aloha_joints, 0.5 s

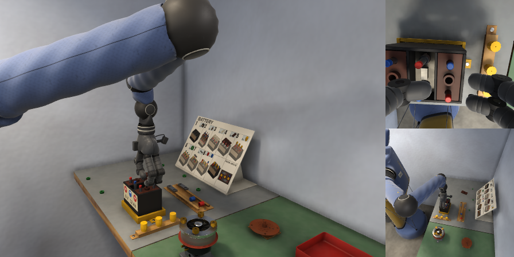R joints 124 53 -127 128 -71 11 -92, 592 -314 138, -1 0 -100, -29 -96 0, 44, tips 0 -35 159, 15 32 160, -15 32 160. Torso joints 684. Base. Camera -54 -1042 558, 76 61 -23, 63 -78 1
[2.171, 0.919, -2.214, 2.242, -1.243, 0.189, -1.608, 0.29, 0.000, -0.035, 0.159, 0.015, 0.032, 0.160, -0.015, 0.032, 0.160, 0.684, 0.000, 0.000, 0.000]

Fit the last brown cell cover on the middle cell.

[2.169, 0.891, -2.196, 2.222, -1.243, 0.205, -1.587, 0.31, 0.000, -0.036, 0.159, 0.015, 0.035, 0.160, -0.015, 0.034, 0.160, 0.684, 0.000, 0.000, 0.000]
